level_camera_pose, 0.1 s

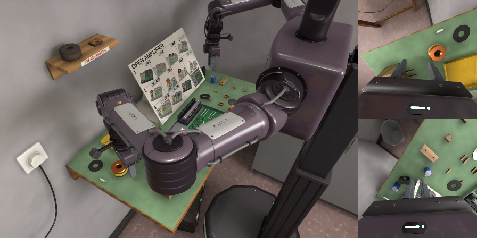R 165 712 1166, 0 100 0, 21 0 -98, 15. L -177 712 508, 0 100 0, -56 0 83, 58. Base. Camera 804, 0 69 72, 100 1 0
R541678542500600500521500402015 L456678377500600500444500583058 B500500500

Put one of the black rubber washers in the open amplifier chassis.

L453679378
